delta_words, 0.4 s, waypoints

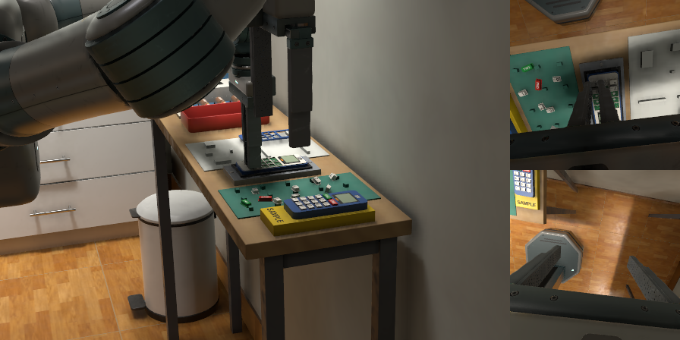R 22 301 1015, 0 100 0, 30 0 -95, 128. L -21 519 1503, 0 100 0, -28 0 96, 13. Camera 555, -1 34 94, 100 3 0

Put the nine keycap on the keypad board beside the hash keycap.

R tipaway 0 L left 1 up 1 close 2
